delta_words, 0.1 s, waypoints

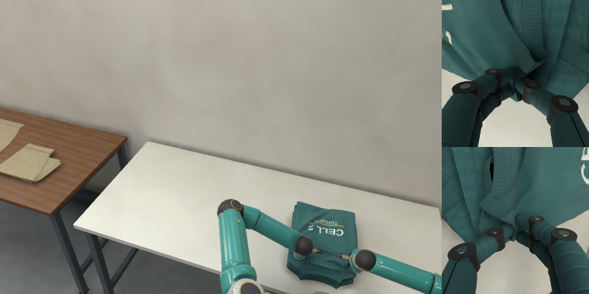R 566 1231 874, 16 82 55, 23 -57 78, 0, tips 0 -11 147, 12 6 148, -12 7 148. L 355 1230 931, 16 82 55, -23 57 -79, 0, tips 0 7 147, 12 -7 148, -12 -7 148. Base. Camera 1319, 1 60 80, 100 -2 0

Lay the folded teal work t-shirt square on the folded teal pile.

R right 0 tipleft 1 open 1t500519492i500488494m500486494 L right 0 tipnear 1 tipright 1t500481491i500513494m500513494 B500500500
